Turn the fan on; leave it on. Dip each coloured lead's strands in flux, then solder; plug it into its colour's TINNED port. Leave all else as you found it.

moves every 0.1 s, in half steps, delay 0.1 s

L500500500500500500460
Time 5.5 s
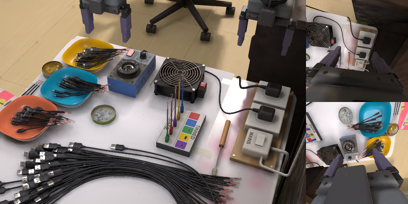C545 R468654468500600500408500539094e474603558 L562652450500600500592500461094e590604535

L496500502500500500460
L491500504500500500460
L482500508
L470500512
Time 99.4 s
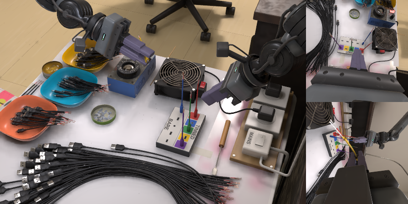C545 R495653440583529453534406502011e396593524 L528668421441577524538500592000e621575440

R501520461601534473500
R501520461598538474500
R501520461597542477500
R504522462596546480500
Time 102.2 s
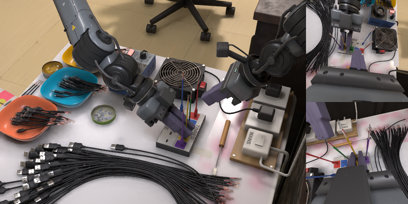C545 R518686412573561469461500408011e434611492 L528668421441577524538500592000e621575440

hold
hold
hold
hold
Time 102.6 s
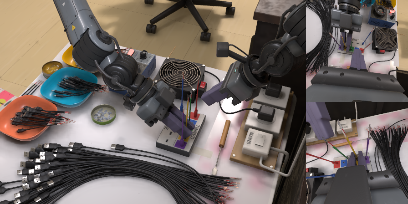C545 R518686412573561469461500408011e434611492 L528668421441577524538500592000e621575440

hold
hold
hold
hold
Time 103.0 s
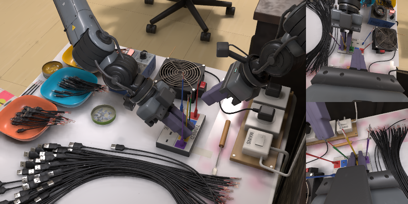C545 R518686412573561469461500408011e434611492 L528668421441577524538500592000e621575440

hold
hold
hold
hold
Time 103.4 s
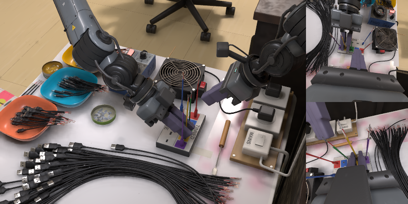C545 R518686412573561469461500408011e434611492 L528668421441577524538500592000e621575440

hold
hold
R500502500
R500506500
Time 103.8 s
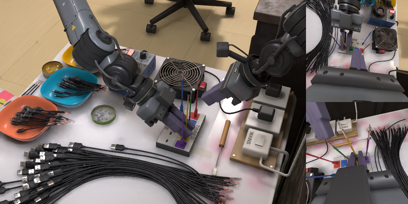C545 R518686412573561469461500408011e434611492 L528668421441577524538500592000e621575440

R500508500
R500510500
R500512500
R500514500
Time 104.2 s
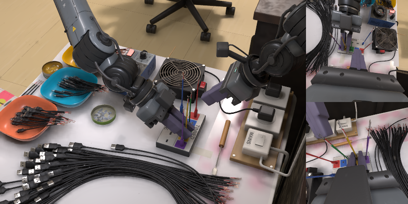C545 R518687412573561469462500408011e435611492 L527668421441577524538500592000e621575440

hold
R500512500
hold
hold
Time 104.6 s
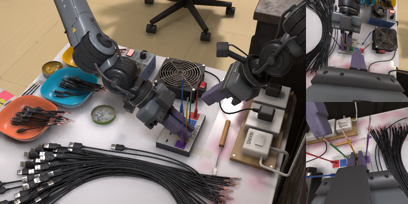C545 R518688412573561470462500408011e435611492 L527668421441577524538500592000e621575440

R500516500
R500520500
R500520500
R500518500
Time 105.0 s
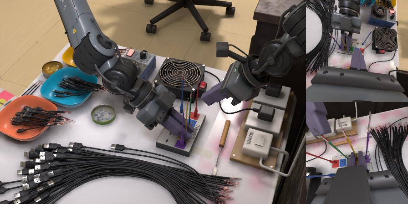C545 R518689412573561470462500408011e436611492 L527668421441577524538500592000e621575440

R500520500
R500518500502502504500
R500514500
R500508500
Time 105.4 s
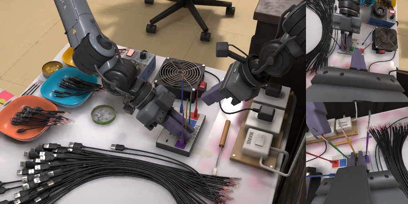C545 R518689412574561470462500408011e436611492 L527668421441577524538500592000e621575440

R500504500
R500500500
hold
hold
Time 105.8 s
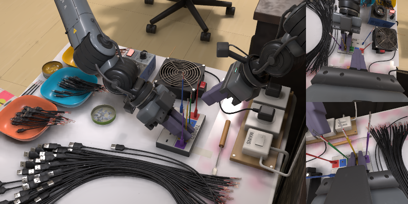C545 R518689412573562470461500408011e436611492 L528668421441577524538500592000e621575440

R500500500500500500510
R500500500500500500504
hold
hold
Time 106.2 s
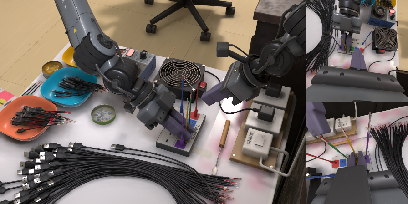C545 R518689412573562469461500408011e436611492 L528668421441577524538500592000e621575440

hold
hold
R498498501
R491492504
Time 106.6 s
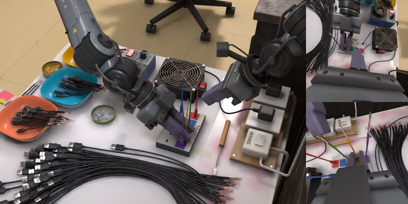C545 R518689412573562469461500408015e436611492 L528668421441577524538500592000e621575440

R478486509
R459476517
R446466522 L498502501
R442460528500498500500 L497514503
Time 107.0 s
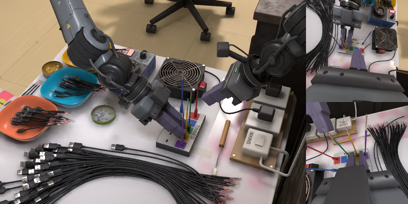C545 R513685414572562469461500408015e430610495 L528668421441577524538500592000e621575440

R450462536500496500500e437482531 L495530509
R479476554500488500500 L490552513
R508492570499482498500 L484566518
R524500572501482497500 L477564518
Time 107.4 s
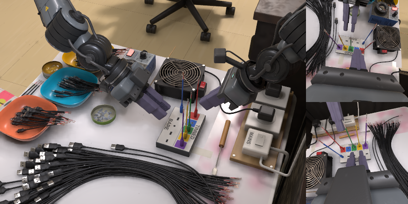C545 R504678423573562472465500406015e418607502 L526674422441577525538500592000e619578441

R529506564502484499500 L472554516
R524514536500490500500 L472540510
R517518510 L479528507
R511512500500498500500 L491516504
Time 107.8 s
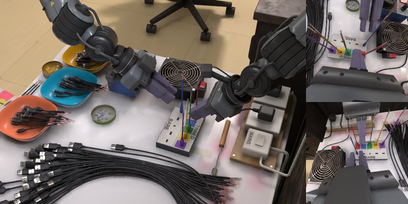C545 R509679436576562481475500403015e417608506 L521686426441577525538500592000e611585441

hold
R502500499 L500500500
hold
hold
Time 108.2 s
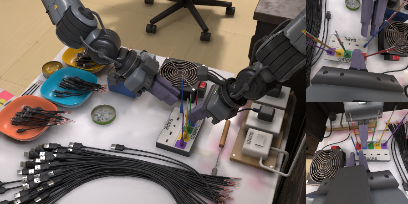C545 R510681436577562482476500403015e418609505 L519688426441577524538500592000e609587442

R510510498 L496506500
R517520495 L496516500
R524526494 L499520503
R524528494 L503520503
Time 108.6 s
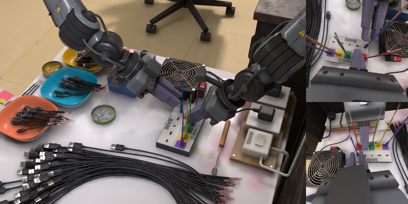C545 R512683435577562482476500403015e420609504 L518690426441577525538500592000e608588442

R518526497 L505522502
R510518498
R504508500
hold
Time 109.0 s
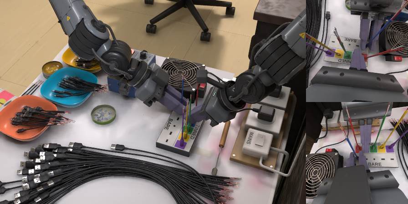C545 R517688434577562482476500403015e425611502 L519690426440576525539500592000e607588442

hold
R498500501500500500485
R498500501
hold
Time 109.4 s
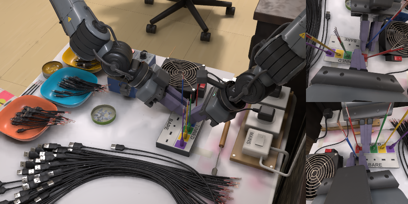C545 R517688434577562482476500403015e426612502 L519690426440576525539500592000e607588442

hold
hold
hold
hold
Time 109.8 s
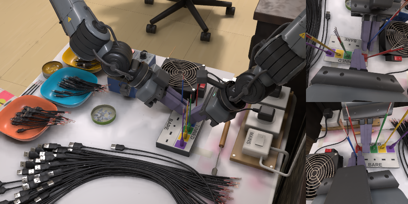C545 R517689434577562482476500403007e426612502 L519690426440576525539500592000e607588442

hold
hold
R496498502
hold
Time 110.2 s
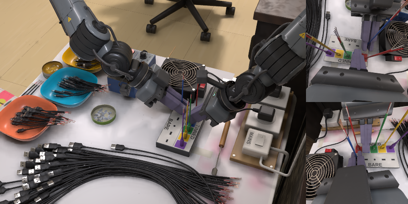C545 R517689434577562482476500403007e426612502 L519690426440576525539500592000e607588442

hold
R498494501
R498490501
R498486501
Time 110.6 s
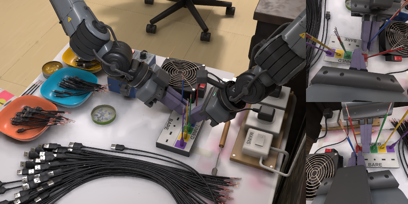C545 R517689434576562481476500403007e425612502 L519690426440576525539500592000e607588442

R498482501
R498480501
R498484501
R496496502
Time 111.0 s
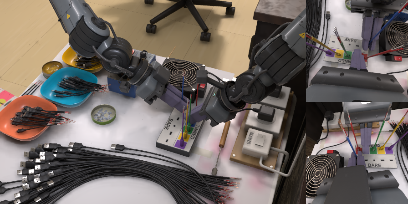C545 R517685434577561481476500403007e424611502 L519690426440576525539500592000e607588442

hold
hold
hold
hold
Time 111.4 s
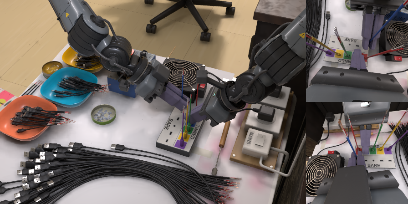C545 R517684434577561481476500403007e424611503 L519690426440576525539500592000e607588442

R499502503
hold
R500502504
hold
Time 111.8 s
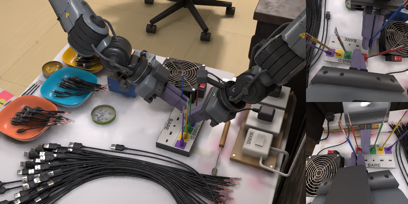C545 R517685434577562481476500403007e424611503 L519690426440576525539500592000e607588442

hold
R498500501
hold
hold
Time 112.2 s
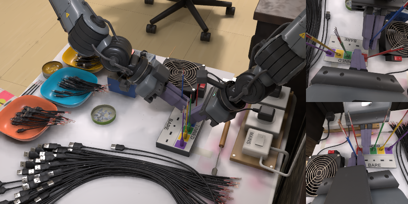C545 R517685434577562481476500403007e424611503 L519690426440576525539500592000e607588442

R493484503 L505510502
R483466505 L509498501
R461446510498498501500 L518478497
R443428515493494499500 L525458492
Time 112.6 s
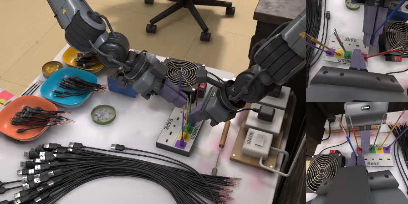C545 R514681435576562481476500403007e421610504 L519690426441577525538500592000e608587442

R426422516477486497500 L529450486
R419424519458476498500 L531448485
R419442525441470499500 L526444489
R425460527428466500500 L521442493
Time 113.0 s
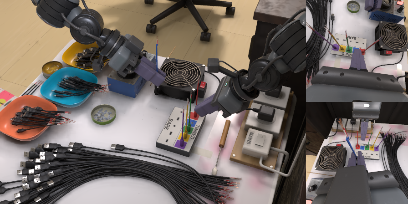C545 R500665438579558479486483402007e405601512 L525679423441577524538500592000e617581441

R431478531420466501500 L514448496
R432492530414468506500 L506460498
R431498533411472509500 L502478499
R431498533410476512500
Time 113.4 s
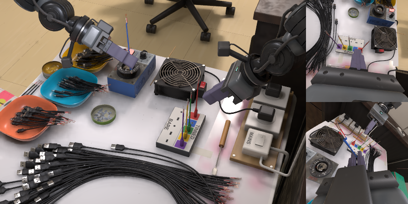C545 R484659445584545469510431428007e393590524 L529668422441577524538500592000e623575441

R431498533407480515500
R433498532406484518500
R433498532407488521500
R433498532407492526500
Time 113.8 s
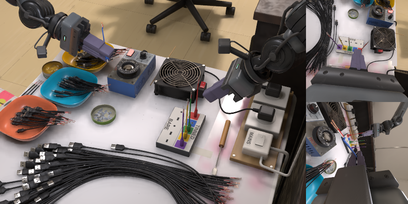C545 R469658452586528457528404492007e387582534 L529667422441577524538500592000e623574441

R433498532406496528500
R433498532406500530500
R433498532408504534500 L500500500
R436502533413506536500
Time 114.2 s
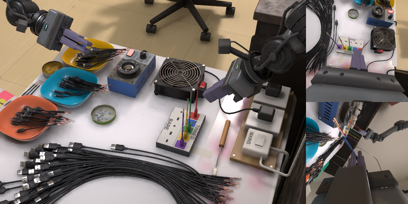C545 R454657459583512445546431555008e386579540 L529667422441577524538500592000e623574441

R444520532426506535500
R452538531441504531500
R466548527459502526500
R478552520473500518500
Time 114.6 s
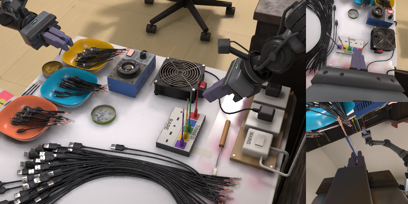C545 R441661467579501439560485578008e389584544 L528667422441577524538500592000e623574441

R489546509487500510500
R498534501
R499520498
hold
